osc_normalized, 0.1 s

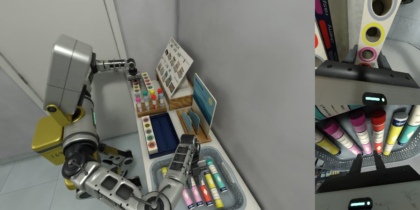R 440 -382 86, -9 -53 -85, 99 -16 0, 34. L 416 483 69, 0 0 -100, -98 20 0, 53. Base. Camera 257 -520 791, 23 67 -70, 92 -39 -8

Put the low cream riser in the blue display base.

[0.000, 0.000, 0.000, 0.000, 0.000, 0.000, 0.39, 0.000, 0.000, 0.000, 0.000, 0.000, 0.000, 0.65, 0.000, 0.000, 0.000]
